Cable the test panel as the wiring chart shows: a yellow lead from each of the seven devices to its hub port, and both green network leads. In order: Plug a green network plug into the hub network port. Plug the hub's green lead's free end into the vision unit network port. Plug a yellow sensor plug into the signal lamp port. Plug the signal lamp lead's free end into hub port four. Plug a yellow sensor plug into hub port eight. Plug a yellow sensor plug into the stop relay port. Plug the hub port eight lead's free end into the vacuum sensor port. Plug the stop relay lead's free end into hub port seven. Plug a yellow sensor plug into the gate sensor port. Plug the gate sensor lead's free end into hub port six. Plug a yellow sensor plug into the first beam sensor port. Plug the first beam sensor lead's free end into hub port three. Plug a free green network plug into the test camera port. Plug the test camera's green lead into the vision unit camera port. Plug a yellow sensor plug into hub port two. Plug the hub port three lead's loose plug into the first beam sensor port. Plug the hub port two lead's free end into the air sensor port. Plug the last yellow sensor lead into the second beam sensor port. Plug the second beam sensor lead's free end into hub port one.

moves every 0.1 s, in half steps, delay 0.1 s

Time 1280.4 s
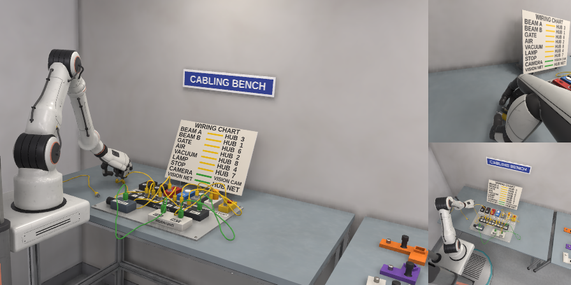C513 R391664739485588544595500532012t524543655i524591657m509561605r486557594l470555584e366526634

R497496508502496500500
R492498515502492500500
R489498521502490500500
R488498525502488502500
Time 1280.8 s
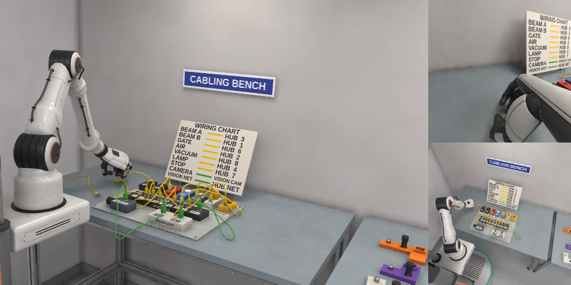C513 R390664742483588544593500536012t524543655i524591657m509561605r486557594l470555584e366527635

R488498525502488502500
R488500525502488500500
R487502522502490500500
R491506517502494500500
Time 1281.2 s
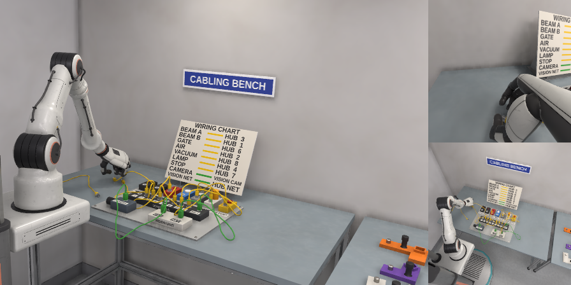C513 R387664748479588543590500544012t524543655i524591657m509561605r486557594l470555584e367529637

R494508511
R495510507502498502500
R495512505
R497516504500500500500
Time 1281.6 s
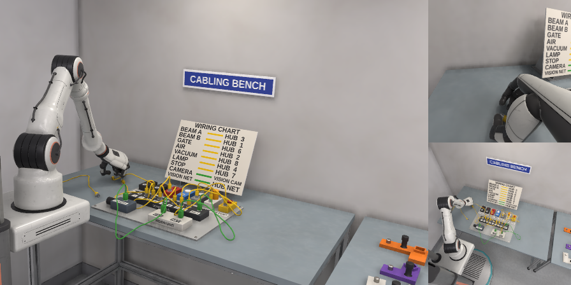C513 R385667751477587543589500546012t524543655i524591657m509561605r486557594l470555584e367531639

R497512504
R498508502
R500504500
R500500500
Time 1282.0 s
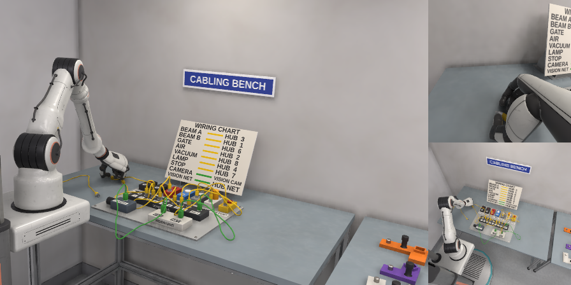C513 R385670752478588543589500546012t524543655i524591657m509561605r486557594l470555584e367534642

hold
Rl500501500
hold
hold
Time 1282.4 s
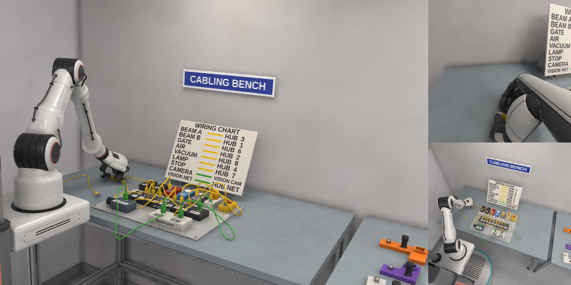C513 R385670752478588543589500546012t524543655i524591657m509561605r486557594l470555584e367534642

Rl500500501
R500496498
R500486498l501500501
R500472498
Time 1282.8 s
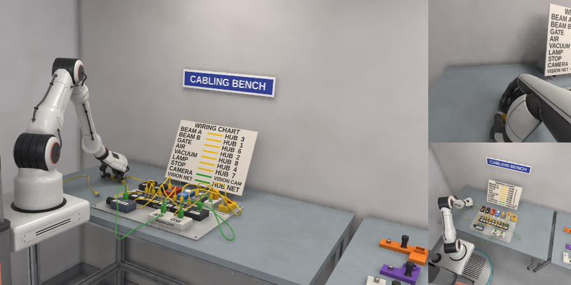C513 R385670752478588543589500546012t524543655i524591657m509561605r486557594l469556585e367534642

R501458496
R501454496
R500452498
R499458492500504500500
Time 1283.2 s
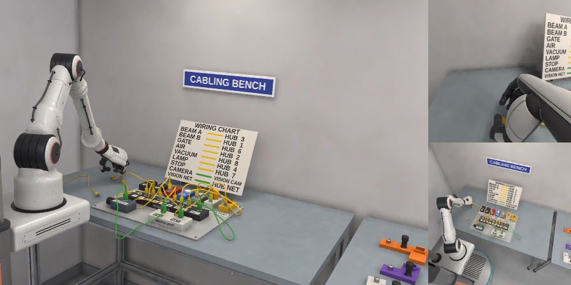C513 R385661752478587543589500546012t524543655i524591657m509561605r486557594l470556585e367530638

R499468480500514500500
R498480471500522500500
R498488471500524500500
R498494475500518500500
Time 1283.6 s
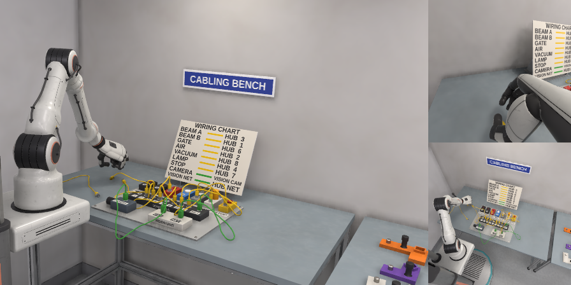C513 R385655748483587546594500535012t524543655i525591657m509561605r486557594l470556585e364525633

hold
R501498496498502500500
hold
hold
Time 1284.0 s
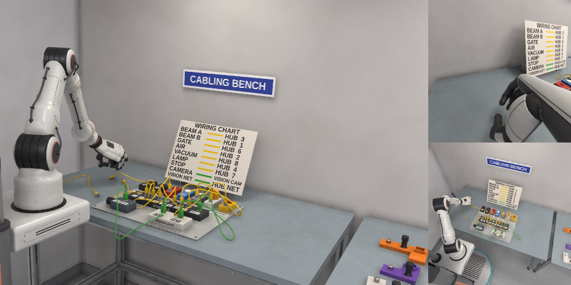C513 R384655746486587546596500530012t524543655i525591657m509561605r486557594l470556585e363525632

R501502496t500496500i500504500
R501506496t499494500i499505500
R501514496
R501520496t500497500
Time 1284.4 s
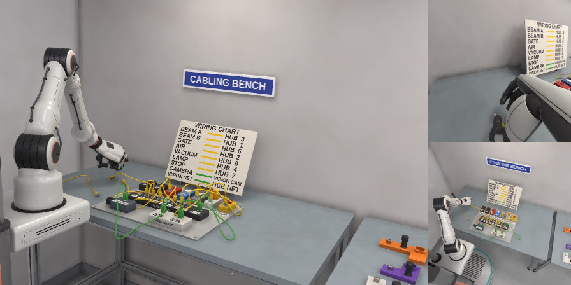C513 R384656746486588546595500530018t524539655i524595657m509562605r486557594l470556585e363525633

R503526494
R503526494
R503524494
R501524496
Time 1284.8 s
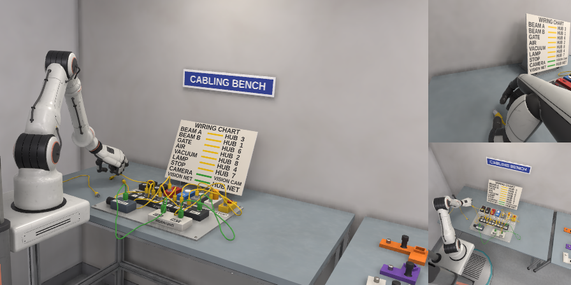C513 R385662745486588546595500530021t524537655i524596657m509562606r486557594l470556585e363528636

R501520496
R501518496
R501516496
R500514498
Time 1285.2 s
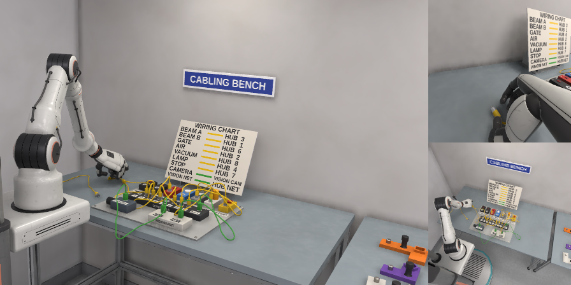C513 R385667745486588546595500530021t524537655i524596657m509562606r486557594l470556585e363530638

R500510498
R500506498
hold
hold
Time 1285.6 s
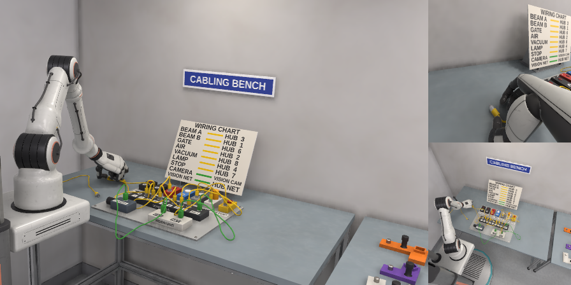C513 R385669745486588546595500530021t524537655i524596657m509562606r486557594l470556585e363532640

hold
R498498498502508500500t500502500i500499500
R496498497502518500500t500505499i500497499m500500499r500500499l500500499
R494500499500528500500t500504500i500497500m500501500
R494500501500536500500t500501500i500499500
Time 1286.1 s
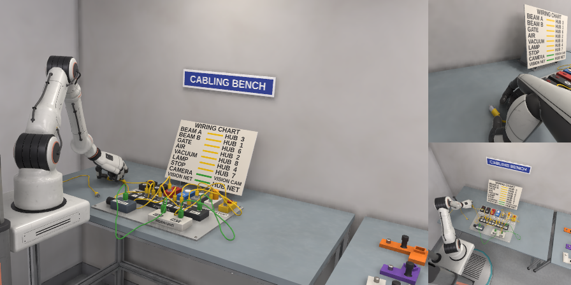C513 R384669745488587548597500524018t524539655i524595657m509561605r486557594l470556585e361532641

R492502501500540500500t500501499i500498499m500500498r500501498l500500499
R490500501498540498500t500499500i500498500m500500501r500500501l500500501
R490502499498540498500i500499500m500500501r500500501l500500501
R490502501498538500500t500501500i500497499m500500499r500500499l501500499
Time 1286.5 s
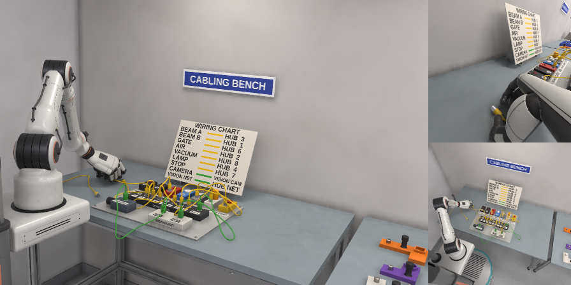C513 R383669746502587549600500496015t524541654i524593656m509562604r486557593l469556584e355537644

R494502501500532500500t501500500i500499500m499500500r500501500l501500500
R496500501500522500500t501503499i501497499m500500499r500500499l501500499
R498500500500510500500t500500501i500500501m500500501r500500501l500500501
R500498498500504500500t500503500i500498500m500500499r500500499l500500499
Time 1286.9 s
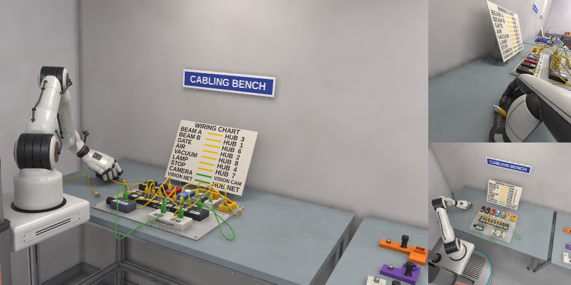C513 R382670746514587547596500472014t524541654i525591656m509562604r486557593l470556584e351543648

Rt500500501i500501501m500500501r500500501l500500501
R500498498i500501500
hold
R498498498500502500500
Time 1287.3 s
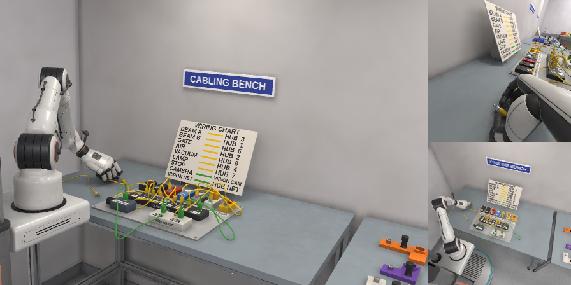C513 R382670746515587547596500471013t524542655i525591657m509562605r486557594l470556585e351544649

R497498493500510500500
R493500491500516500500
R493502491500518500500
R495502493500516500500
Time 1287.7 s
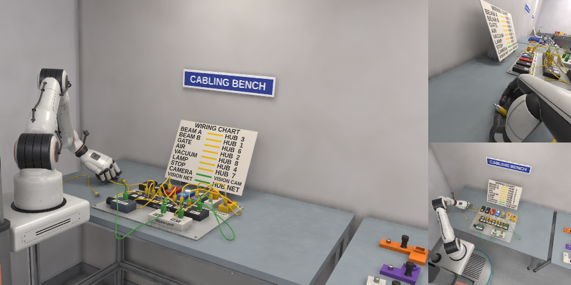C513 R382670745517587546593500464013t524542655i525592657m509562605r486557594l470556585e350545650

hold
R501498496
hold
hold
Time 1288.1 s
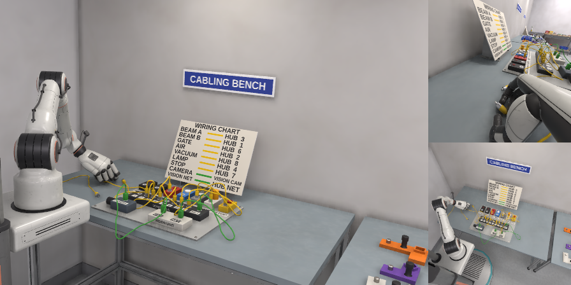C513 R381671745521587544591500458013t524542655i525592657m509562605r486557594l470556585e349547651

R500498498
hold
R501496496
hold
R503494494
